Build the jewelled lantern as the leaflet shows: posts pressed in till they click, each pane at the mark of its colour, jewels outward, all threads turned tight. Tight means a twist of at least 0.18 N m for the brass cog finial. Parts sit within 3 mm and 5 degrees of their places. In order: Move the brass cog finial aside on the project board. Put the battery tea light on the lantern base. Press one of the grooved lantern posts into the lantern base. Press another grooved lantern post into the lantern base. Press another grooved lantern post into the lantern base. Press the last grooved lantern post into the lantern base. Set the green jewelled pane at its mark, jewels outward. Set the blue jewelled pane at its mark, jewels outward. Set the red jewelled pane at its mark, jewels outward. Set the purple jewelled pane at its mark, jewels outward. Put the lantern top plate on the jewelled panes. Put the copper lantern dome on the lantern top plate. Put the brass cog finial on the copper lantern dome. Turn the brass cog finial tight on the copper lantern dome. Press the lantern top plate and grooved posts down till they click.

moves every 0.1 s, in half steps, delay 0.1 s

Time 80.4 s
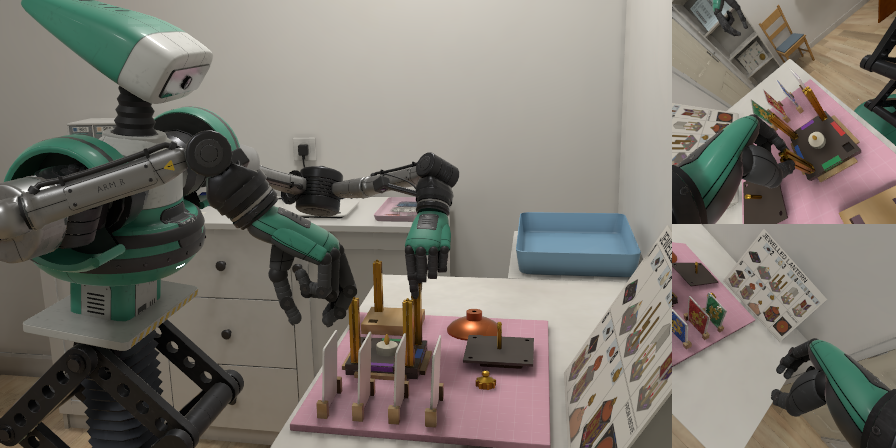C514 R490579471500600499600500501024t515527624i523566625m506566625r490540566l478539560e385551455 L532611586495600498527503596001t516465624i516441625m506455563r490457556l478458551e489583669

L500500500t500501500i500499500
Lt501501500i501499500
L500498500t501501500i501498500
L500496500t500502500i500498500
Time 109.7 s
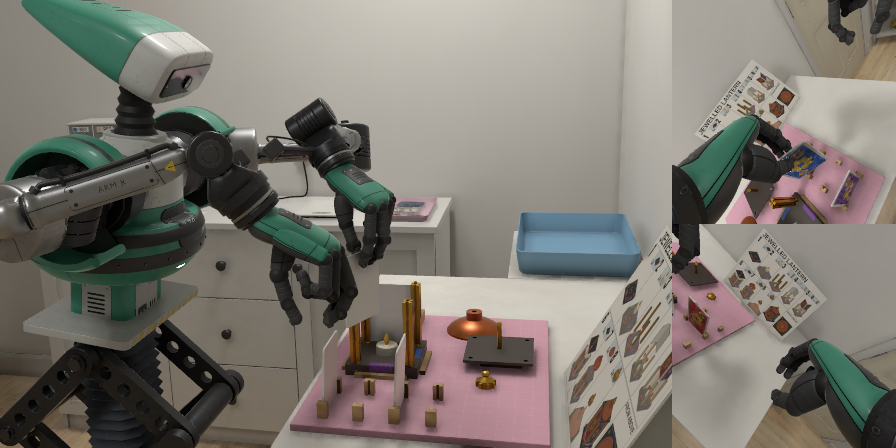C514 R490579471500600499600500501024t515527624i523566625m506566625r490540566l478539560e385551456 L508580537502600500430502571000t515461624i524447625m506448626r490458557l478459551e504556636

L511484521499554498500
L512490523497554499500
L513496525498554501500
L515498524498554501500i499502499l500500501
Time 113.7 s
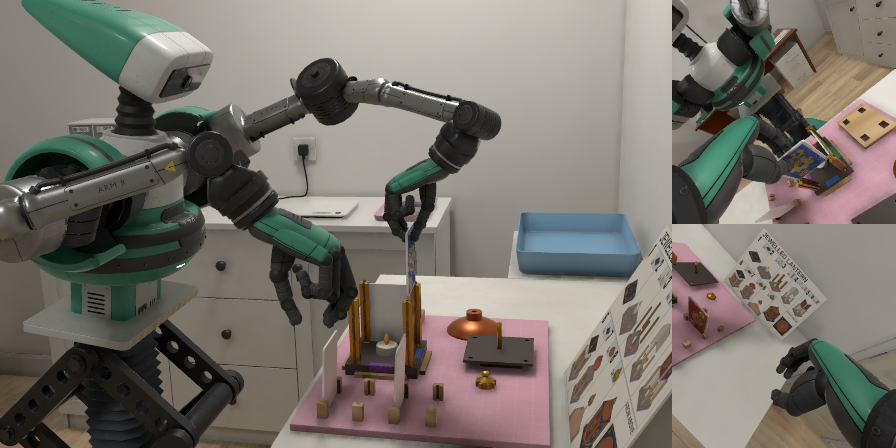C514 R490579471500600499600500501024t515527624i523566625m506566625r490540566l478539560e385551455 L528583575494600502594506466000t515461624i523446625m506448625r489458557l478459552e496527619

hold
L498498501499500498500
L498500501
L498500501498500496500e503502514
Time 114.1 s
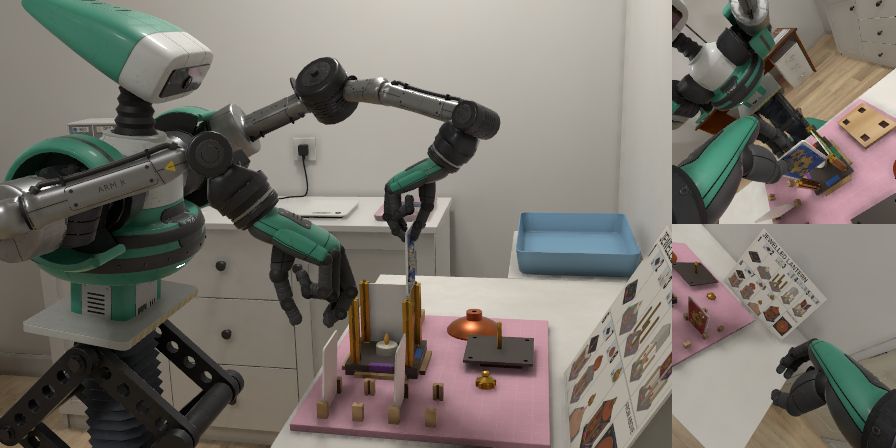C514 R490579471500600499600500501024t515527624i523566625m506566625r490540566l478539560e385551456 L528582575495600501594505466000t515461624i523446625m506448625r489458557l478459552e496526620

L498504501e506508515
L498506501e505510513
L500506500e505508504
L500506500e504510507
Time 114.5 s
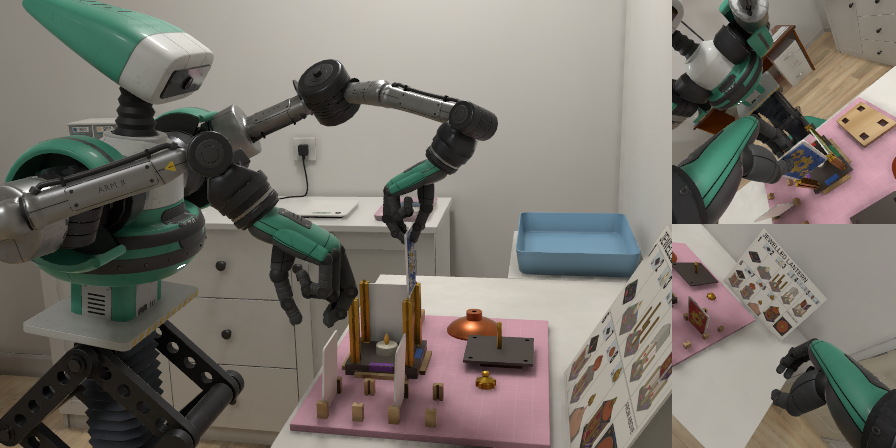C514 R490579471500600499600500501024t515527624i523566625m506566625r490540566l478539560e385551456 L528583575496600501594504466000t515461624i523446625m506448625r489458557l478459552e497527622

L500508500e506512503
L500510500e507516505
L501510502t498493498e506512506
L501510502e506512506
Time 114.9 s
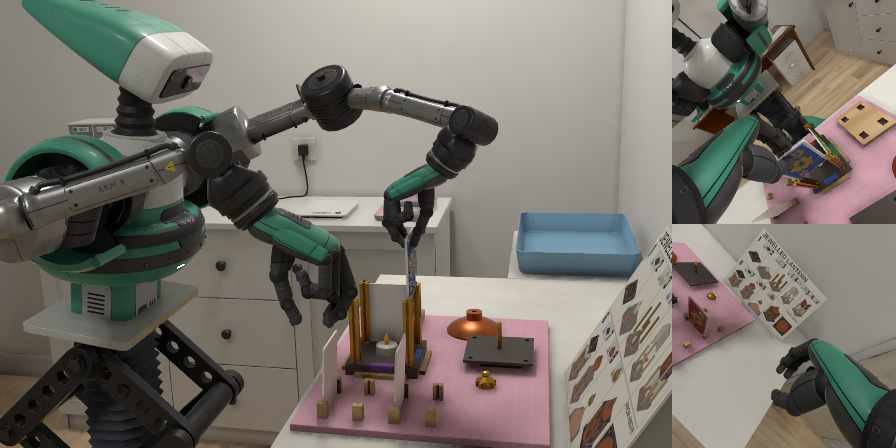C514 R490579471500600499600500501024t515527624i523566625m506566625r490540566l478539560e385551455 L528585575496600501594504466000t515461624i523446625m506448625r489458557l478459552e498530623

L498506501
hold
hold
hold
L500514500
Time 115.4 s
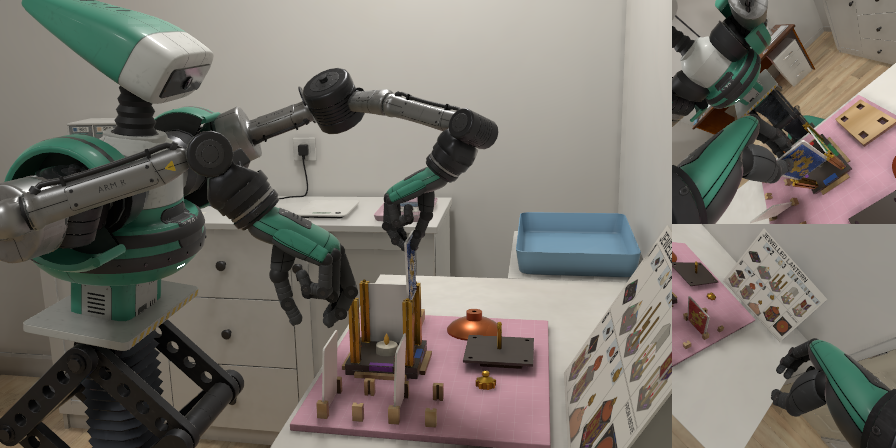C514 R490579471500600499600500501024t515527624i523566625m506566625r490540566l478539560e385551456 L528586575496600501594504466000t514461624i523446625m506448625r489458557l478459552e499531624

L500532500t499495498i500502499e512526505
L500546500501500502500m500503498r500500501
L503550501i500501500l501500501
L503546501m500503499r500500502
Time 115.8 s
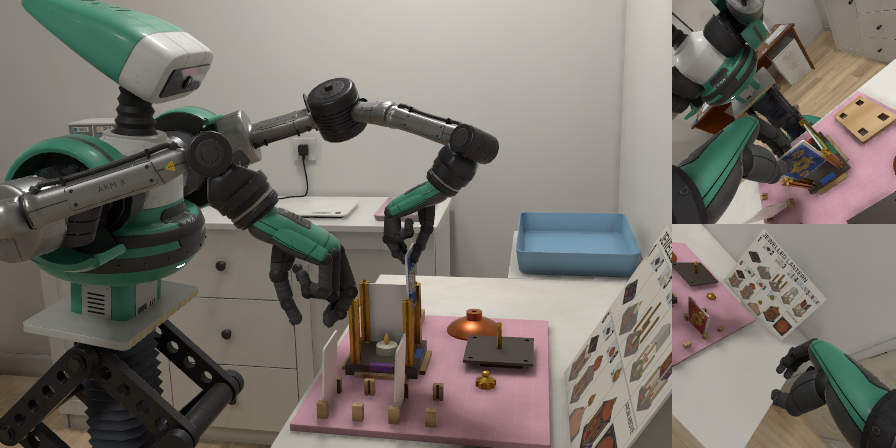C514 R490579471500600499600500501024t515527624i523566625m506566625r490540566l478539560e385551456 L528593575495600501594505466000t514461624i523446625m506448625r489458558l478459552e500536624

L500538500t499496499l501500501
L500522500
Lr500501501l500500501
hold
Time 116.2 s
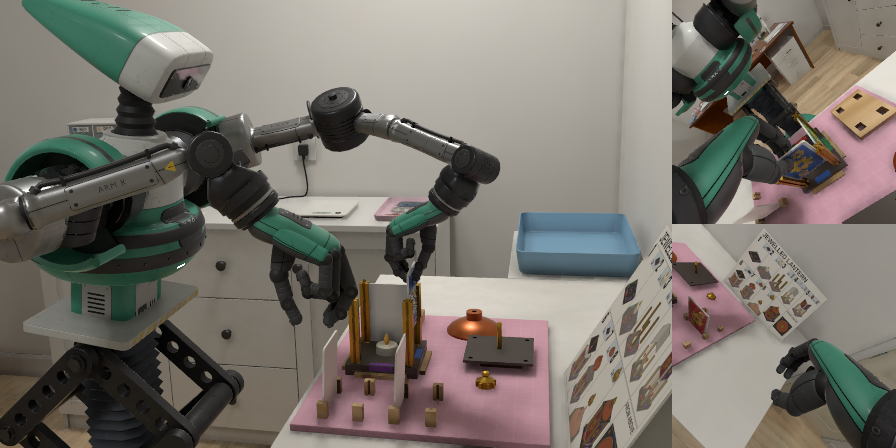C514 R490579471500600499600500501024t515527624i523566625m506566625r490540566l478539560e385551455 L528600575495600501594505466000t514462624i523446625m507448626r490458559l479459554e501540624

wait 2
L498512501501498502500
L498526501
L498538501
L500542500
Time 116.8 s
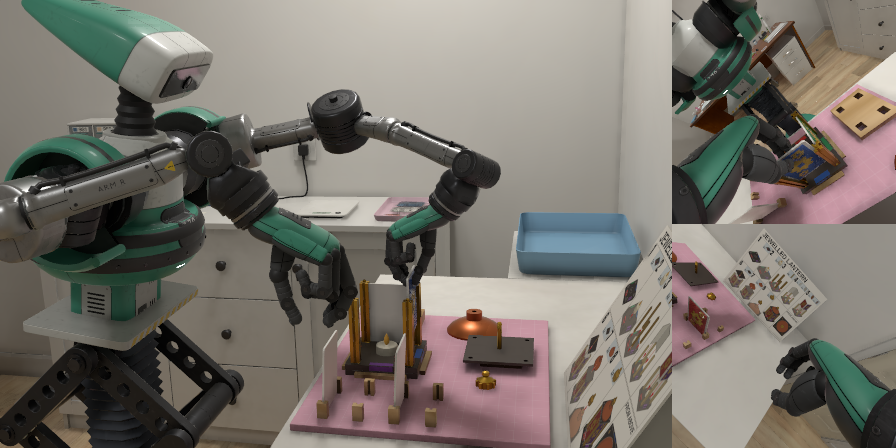C514 R490579471500600499600500501024t515527624i523566625m506566625r490540566l478539560e385551456 L528603575495600502594506467000t514462625i523446625m507448626r490459560l478459554e502541624

L498536501
L498526501
L498518501
L500512500
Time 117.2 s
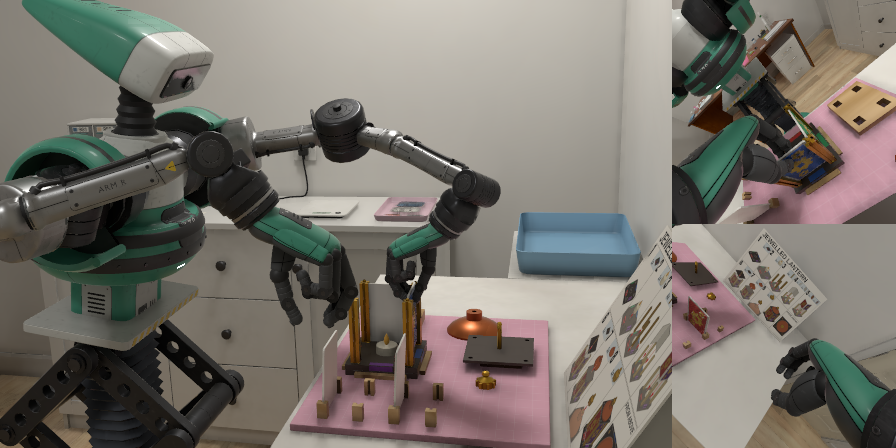C514 R490579471500600499600500501024t515527624i523566625m506566625r490540566l478539560e385551456 L528610575495600502594506467000t514462625i523446625m507448626r490459560l478459554e502545624

L500506500
hold
hold
R509506518500502500500 Lt500496499m500501499
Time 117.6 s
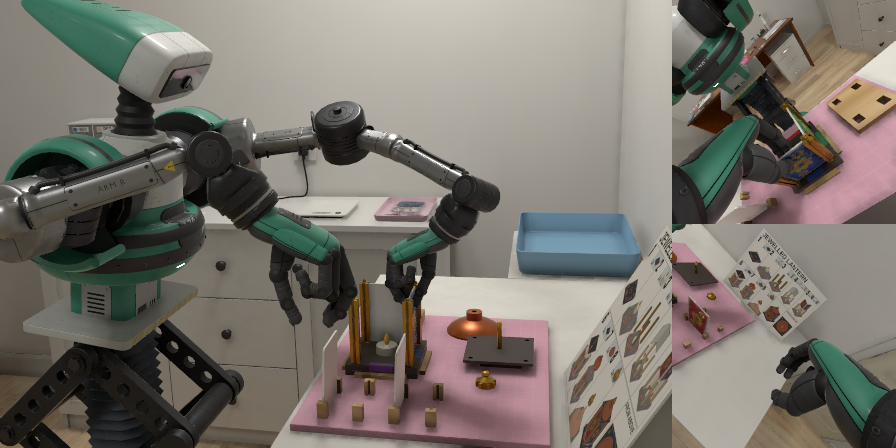C514 R490579471500600499600500501024t515527624i523566625m506566625r490540566l478539560e385551455 L528612575495600501594506467000t514462625i523446625m507448625r490459560l478459554e503546624

R519514540500504500500 L498500501t500499500m500501500
R530524565500508500500 L500498500t500501500i500499500m500499500
R540530583500510500500 Lt500501500i500498500
R543534593500510500500 L500498500t500502500i500497500m500498500
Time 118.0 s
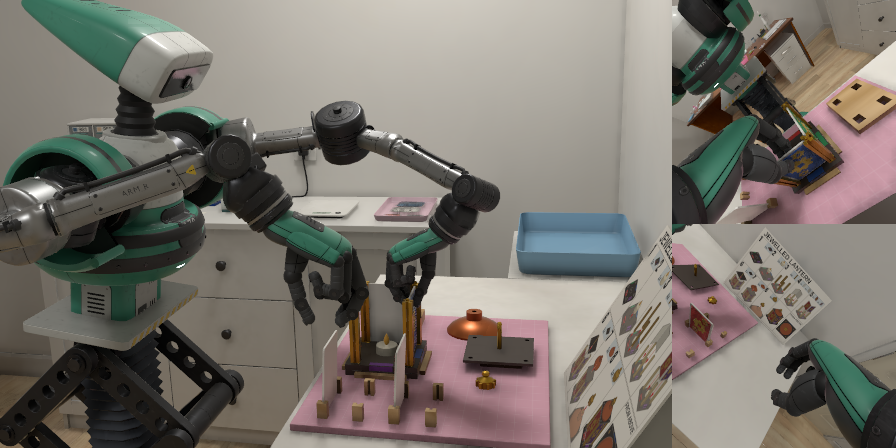C514 R494583481500600500600500496024t515527624i523566625m506566625r490540566l478539560e391553454 L528612575495600502594506467002t515463625i523446625m507448626r490459560l478459554e503546624

R543534595500512500500 L498494501t500502500i500497500m500497500
R543534595500512500500 L498480501t500505500i500494500m500493500r500500501l500500501
R543534595499512498500 L502466504500498500500m500491500r500501503l500500502
R543534593499512498500e604536526 L506452520500488500500r500502503
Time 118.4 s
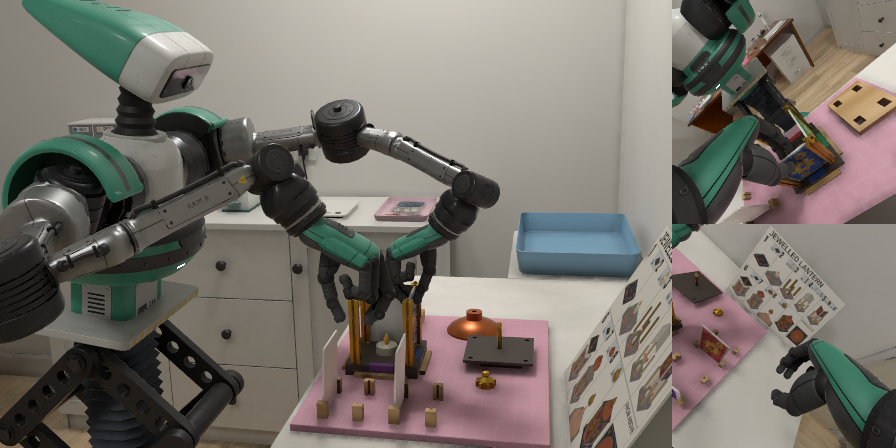C514 R504590500499600500599501488024t515527624i523566625m506566625r490540566l478539560e410562454 L528609575495600502594506467010t515467625i523441625m507443625r490459560l478459555e503545624

R543534593500514500500e605532535 L508446536500476500500r500501503l500500502
R543534593500512500500 L510456549500460500500
R543534593499510498500 L511470551499448498500r500500502l500500502
R541542589499508498500 L511482551499444498500r500500502
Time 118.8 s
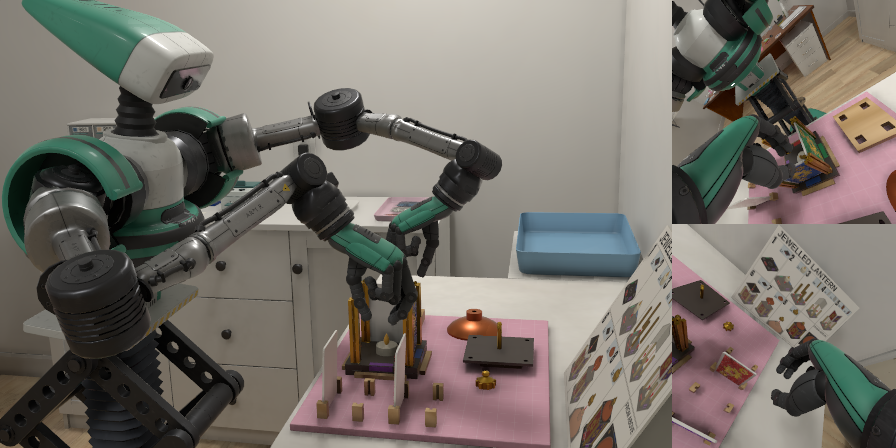C514 R513597519500600500598500479024t515527624i523566625m506566625r490540566l478539560e432570461 L530600582495600501599505488016t515469625i523439625m507437626r490460564l478459557e502541633

R535548579499506498500 L509482547500444500500i500499500l501500501e485484578
R524548553500504500500 L510484544502444499500l501501501
R512540527 L509484543502444499500
R505524509e504508507 L509484543500444500500e477510580
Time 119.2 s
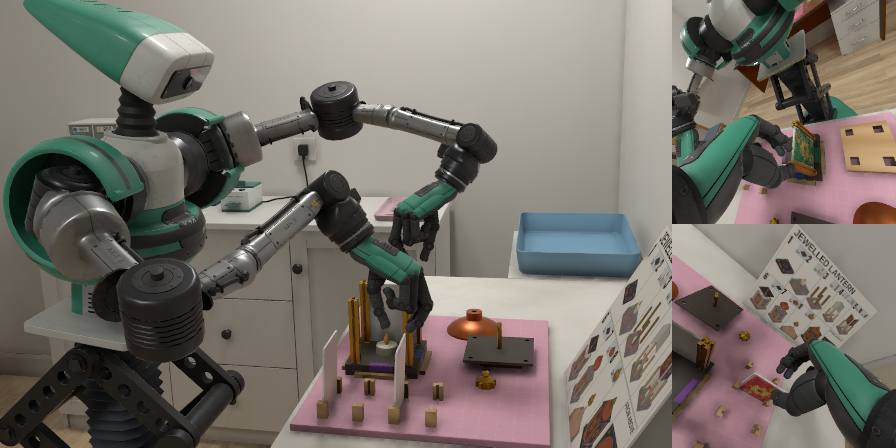C514 R520607533499600500597501475024t515527624i523566625m506566625r490540566l478539560e446576471 L532596592497600499596503528016t515469625i523438625m507437626r490460566l478460559e500538649

Re497498499 L509484543499442498500e472510580
L509488543501442497500l500501501e467504574
L508486541502444499500e463496567
L508486541500444500500e461496564
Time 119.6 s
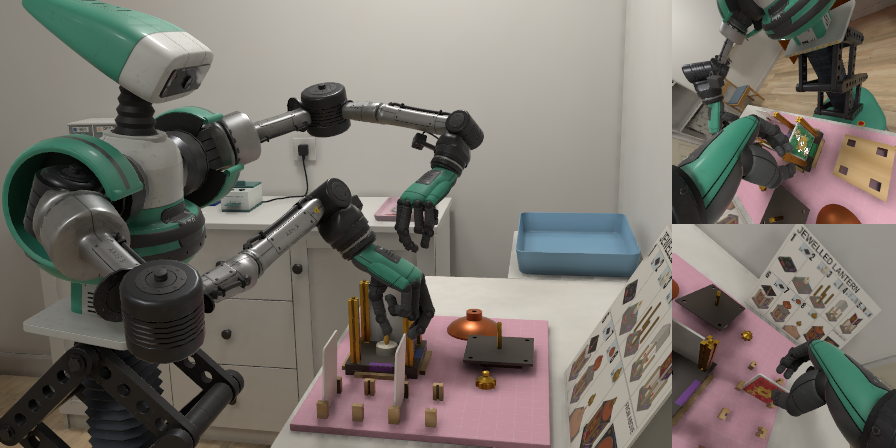C514 R520609533500600500597500475024t515527624i523566625m506566625r490540566l478539560e446577472 L534594601499600499576502565016t515469625i523438625m507437626r490460566l478461559e494539665

L509484538500444500500
L509486538501444497500l501500500
L508486541502444499500
L508486541502444499500
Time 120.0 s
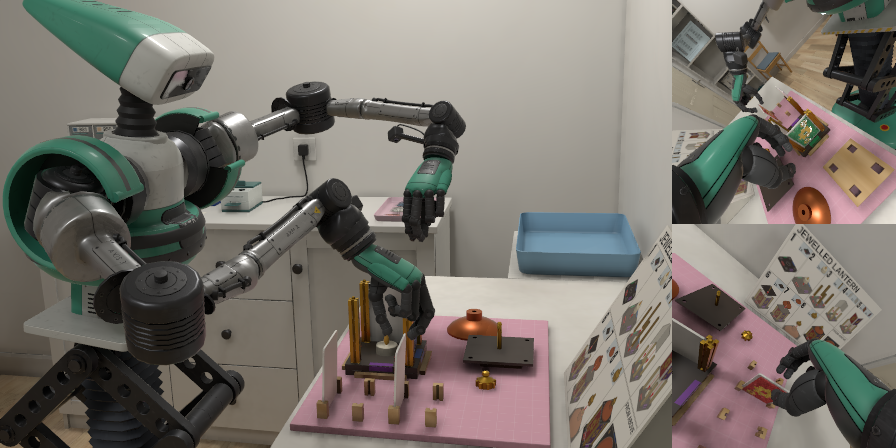C514 R520609533500600500597500475024t515527624i523566625m506566625r490540566l478539560e447577472 L536591609500600499544501590016t515469625i523438625m507437626r490460566l479461560e486539678

L508486541500444500500e451504549
L508486541500444500500
L508484541502444499500
L508486541502444499500
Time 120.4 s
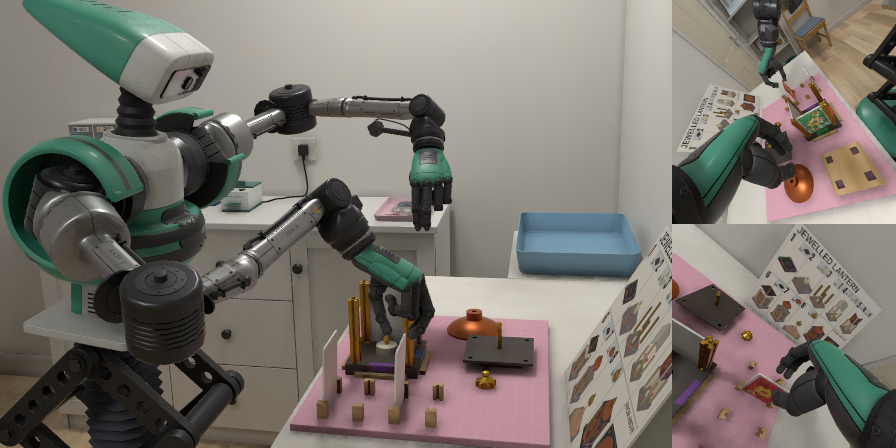C514 R520609533500600500597500475024t515527624i523566625m506566625r490540566l478539560e447577472 L538588618500600499505501600016t515469625i523438625m507437626r490460566l479461560e476540689

L508486541502444499500
L509486543500444500500
L510484544500444500500
L511482546502444499500
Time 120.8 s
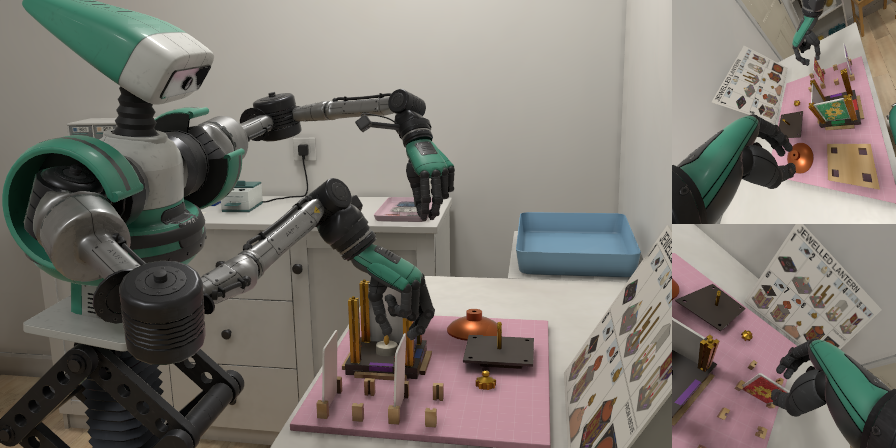C514 R520609533500600500597500475024t515527624i523566625m506566625r490540566l478539560e447577472 L540585626501600500465500594016t515469625i523438625m507437626r490460566l479461560e467545696

L513482550503446501500
L513480559501452502500
L515476567500460500500
L515478567502476499500
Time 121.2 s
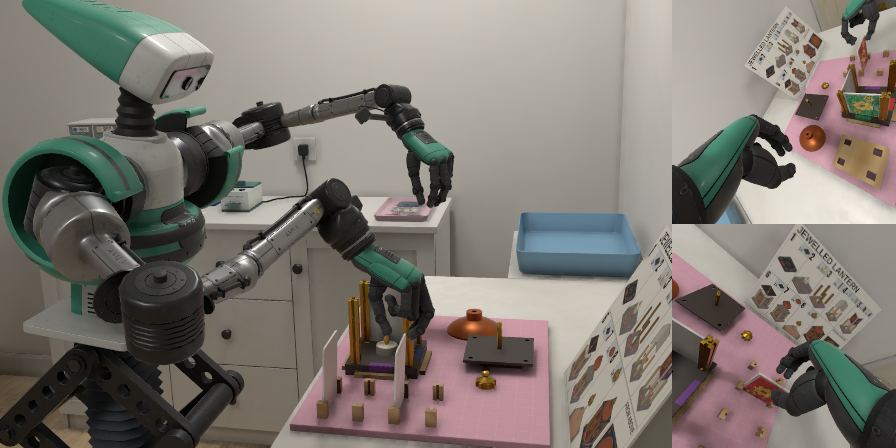C514 R520609533500600500597500475024t515527624i523566625m506566625r490540566l478539560e447577472 L543581638500600501433500574016t515469625i523438625m507437626r490460566l479461560e460550701

L512482557
L506490533
hold
L500498500
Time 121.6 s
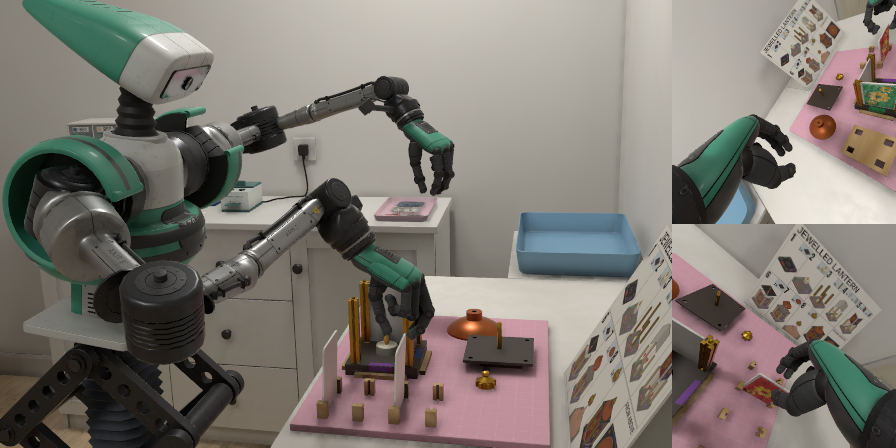C514 R520609533500600500597500475024t515527624i523566625m506566625r490540566l478539560e447577472 L545578647500600501428499569016t515469625i523438625m507437626r490460566l479461560e457552702

hold
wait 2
R499500498
R497500495499500498500
R498500492
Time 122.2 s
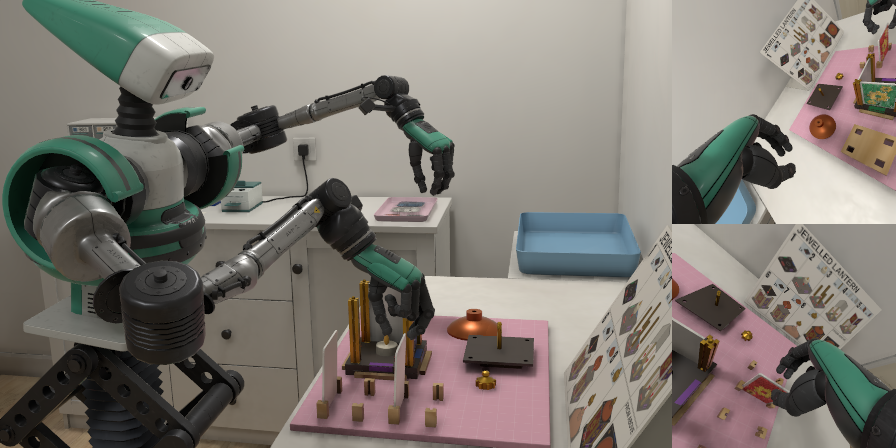C514 R520609533500600500597500475024t515527624i523566625m506566625r490540566l478539560e446577472 L545578647500600502428499570016t515469625i523438625m507437626r490460566l479461560e458552702

R498500492499498498500
hold
hold
hold
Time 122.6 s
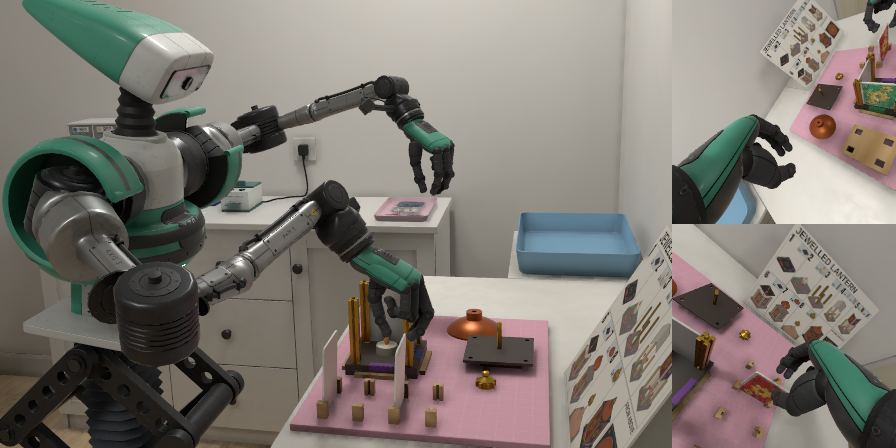C514 R520609532501600499597499476024t515527624i523566625m506566625r490540566l478539560e445577471 L545578647500600502428499570016t515469625i523438625m507437626r490460566l479461560e458552702

R499512498t500505500i500497500m500495500
R499524498499500503500
R499530498i500496500m500495500
R500528500t500504500i500496500m500495500
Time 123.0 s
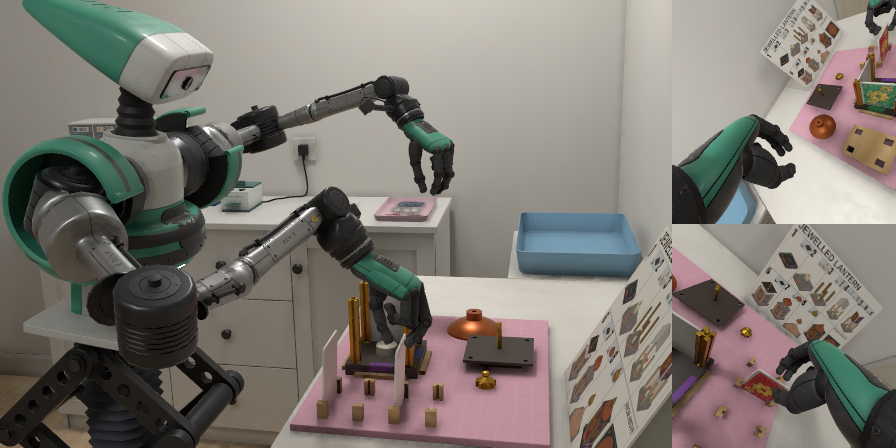C514 R520613532500600499597500476016t515531624i523564625m506562625r490540566l478539560e445578471 L545578647500600502428499570016t515469625i523438625m507437626r490460566l479461560e458552702

R500520500t500504500m500495500
R500512500t500504500i500496500m500495500
R500504500t500504500i500496500m500494500
Rt500504500i500496500m500495500
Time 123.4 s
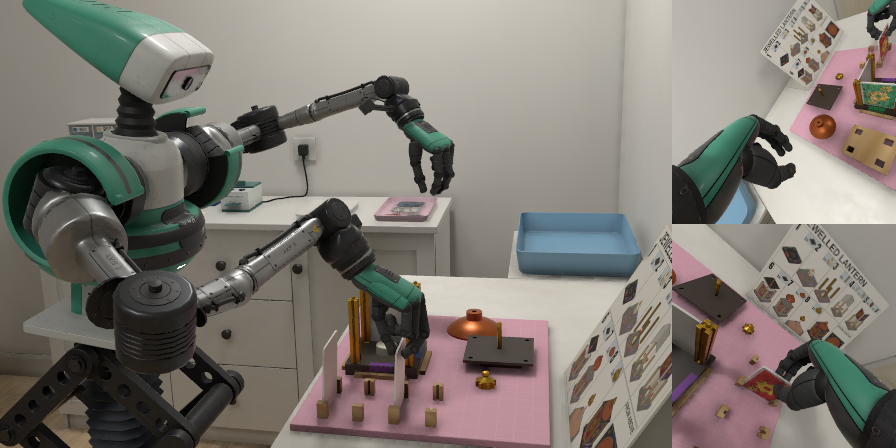C514 R520616532500600499597500476007t515536624i523559625m506556626r490540566l478539560e444580471 L545578647500600502428499570016t515469625i523438625m507437626r490460566l479461560e458552702

Rt500504500i500496500m500495499
Rt499500500i500496500m500499499
Ri500496500
Ri500496500
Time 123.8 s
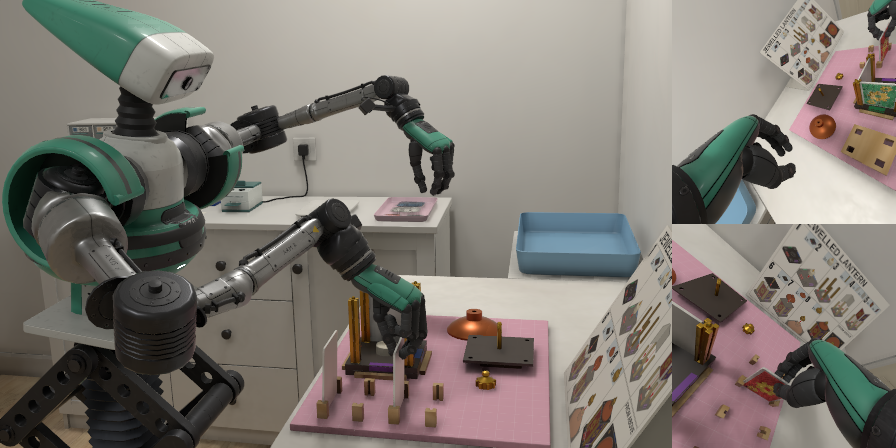C514 R520616532500600499597500476002t515537625i523554625m506553626r490540566l478539560e444580471 L545578647500600502428499570016t515469625i523438625m507437626r490460566l479461560e458552702

Rt501506498i500499499m500497499r500500499l500500499
Rt501512497i499498499m500495498r500500497l500500498
R500496500t502515495i499497498m500494497l501500497
R500480500t501511496r500500497
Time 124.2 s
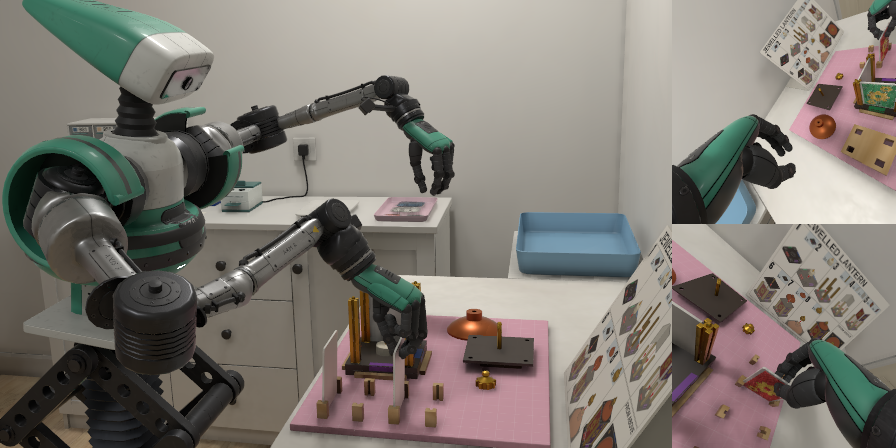C514 R520616532500600499597500476000t515539624i523553625m506553625r490540565l478539559e444580471 L545578647500600502428499570016t515469625i523438625m507437626r490460566l479461560e458552702

R500460500t501509497m499494497r500500497l501501497
R497434499t500508498r500500497e511470499
R498412501t501508498i499497499r500500497l500500498e516462500
R498394501t501508498m500495498r500500497l500500498e522456502
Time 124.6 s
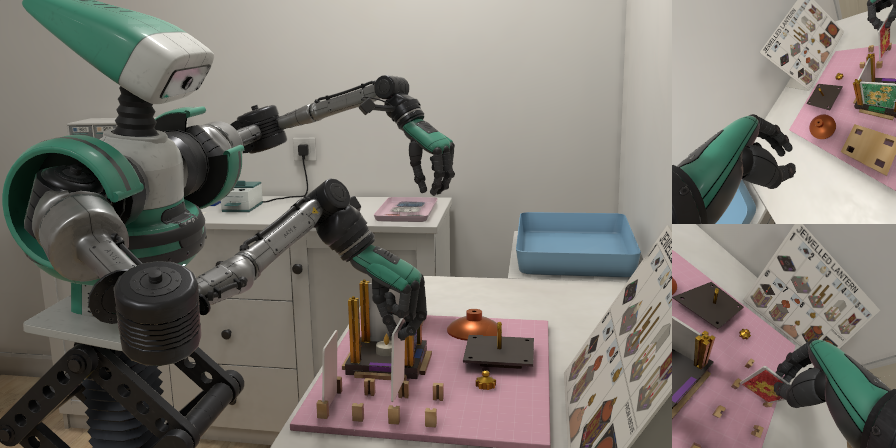C514 R520606531500600499597500476000t515539624i523553625m506552625r490540561l479540555e445577471 L545578647500600502428499570016t515469625i523438625m507437626r490460566l479461560e458552702

R498392501m500496498l500500498e524458507
R498390505499502498500t500507498r500501498l500501498e526456511
R495396516l500501498e533454519
R483428550498504496500i500497499e542462532
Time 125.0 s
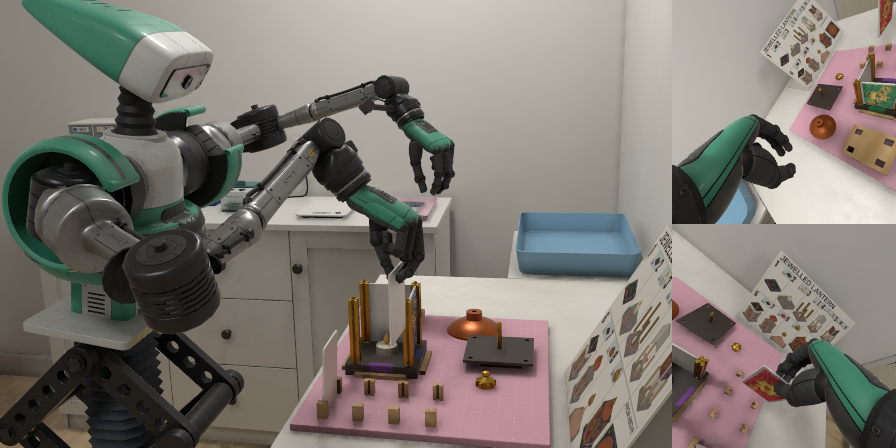C514 R519584532501600499597499475000t515539625i523554625m506552625r490540558l478541553e450568472 L545578647500600502428499570016t515469625i523438625m507437626r490460566l479461560e457552702

R474462584500504496500r500501499e548456543
R469488605500504496500e546440548
R469500605498506496500e543428552
R468504605497504495500r499502499e540420563
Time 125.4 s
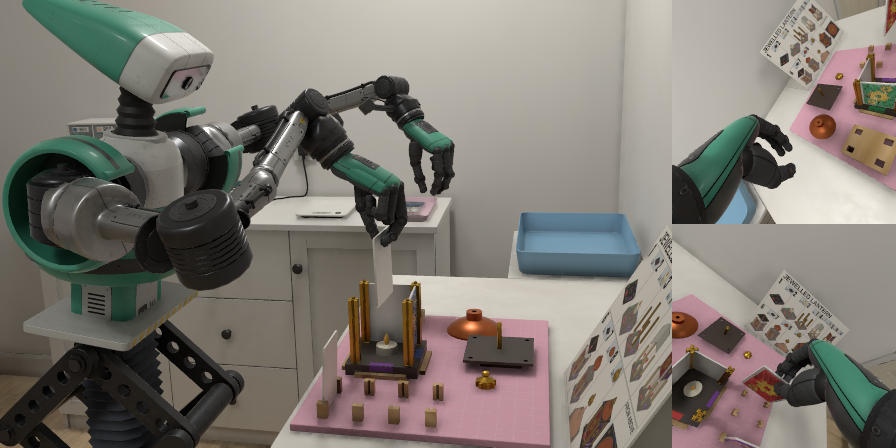C514 R515577550504600499596496472000t515539625i524554625m506552625r490541557l478541552e459558480 L545578647500600502428499570016t515469625i523438625m507437626r490460566l479461560e458552702

R468506605500504496500e536418572
R470506602500504496500e529416580
R472510592e522428579
R479514568e514456560
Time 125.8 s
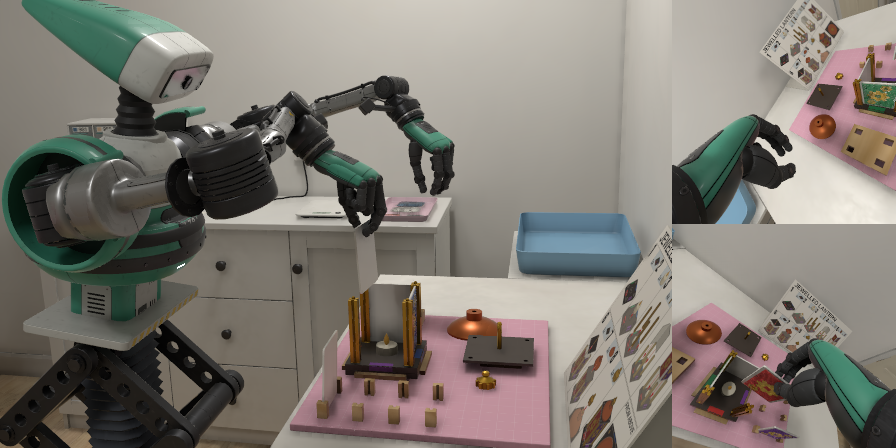C514 R509578571507600497595492469000t515539625i524554625m506552625r490543557l478541552e467541494 L545578647500600502428499570016t515469625i523438625m507437626r490460566l479461560e458552702

R488520538500500500500e511490537
R495514516e507502517
R497504504502500499500
hold
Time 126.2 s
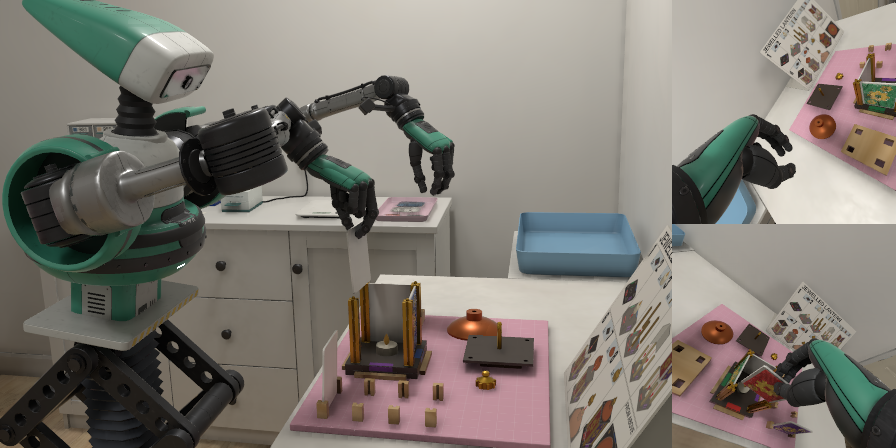C514 R506582579507600497595492469000t515539625i524554625m506552625r489543557l478541552e469535504 L545578647500600502428499570016t515469625i523438625m507437626r490460566l479461560e458552702

hold
hold
R500500500
R501502502501496506500
R502502504503486514500
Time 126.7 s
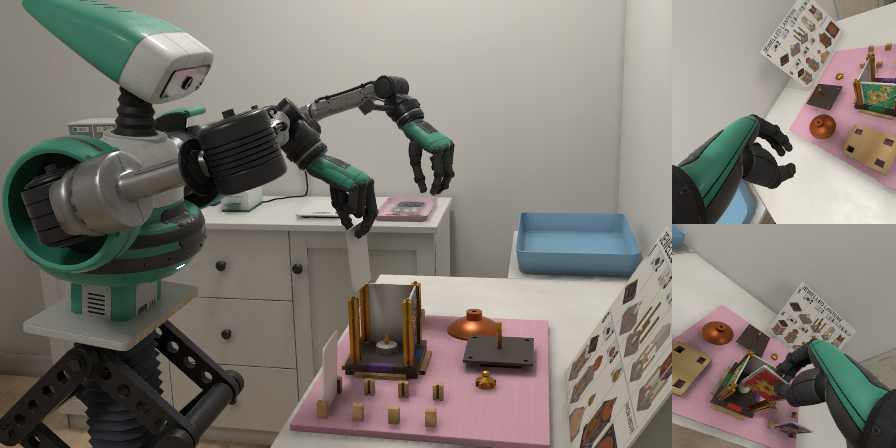C514 R506581579508600498595492469000t515539625i524554625m506552625r489543557l478541552e469536503 L545578647500600502428499570016t515469625i523438625m507437626r490460566l479461560e458552702

R502504504503484514500
R501504502
R500504500501498502500
hold
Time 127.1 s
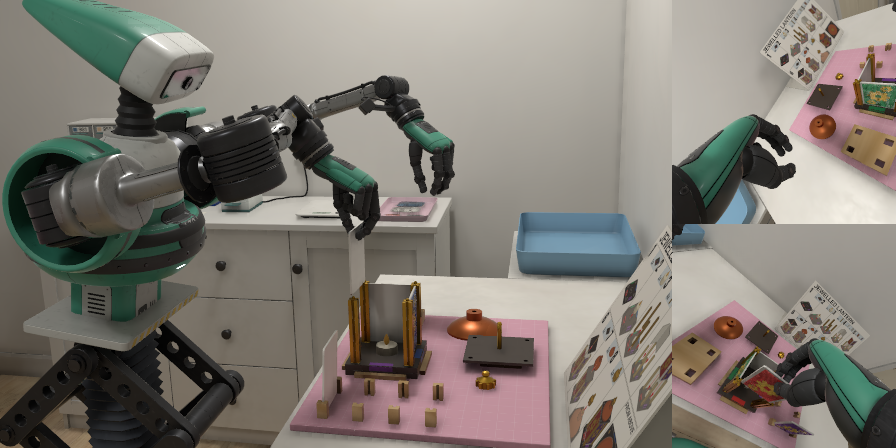C514 R507582580500600499597500477000t515539625i524554625m506552625r489543557l478541552e469537502 L545578647500600502428499570016t515469625i523438625m507437626r490460566l479461560e458552702

hold
hold
R502502499500492500500
R504504498500484500500
